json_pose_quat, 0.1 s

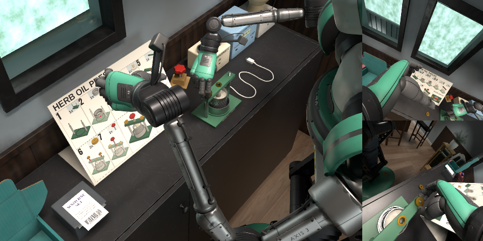R 378 -328 144, 0 0 -100, 12 99 0, 22, tips 11 30 123, 24 68 125, 7 66 125, -10 40 63, -21 39 57. L 495 65 544, 1 -84 -55, -100 -5 6, 96, tips 15 12 123, 21 -106 124, 4 -106 125, -13 -107 122, -28 -104 102. Base. Camera 275 698 1150, 12 -65 -75, -98 -19 0
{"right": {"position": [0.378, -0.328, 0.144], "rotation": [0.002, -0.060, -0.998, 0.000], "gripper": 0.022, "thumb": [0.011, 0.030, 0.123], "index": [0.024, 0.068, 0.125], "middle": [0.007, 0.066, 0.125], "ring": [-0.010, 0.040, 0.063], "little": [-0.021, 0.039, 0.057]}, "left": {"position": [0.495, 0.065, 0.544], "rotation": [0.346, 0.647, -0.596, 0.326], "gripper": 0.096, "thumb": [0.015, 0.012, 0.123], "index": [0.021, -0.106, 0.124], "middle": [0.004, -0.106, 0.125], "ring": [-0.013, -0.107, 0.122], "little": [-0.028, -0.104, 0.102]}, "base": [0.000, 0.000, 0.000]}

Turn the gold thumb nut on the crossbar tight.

{"right": {"position": [0.378, -0.330, 0.143], "rotation": [0.000, -0.292, -0.956, -0.002], "gripper": 0.004, "thumb": [0.018, 0.042, 0.120], "index": [0.023, 0.059, 0.123], "middle": [0.006, 0.057, 0.122], "ring": [-0.010, 0.040, 0.060], "little": [-0.020, 0.040, 0.055]}}
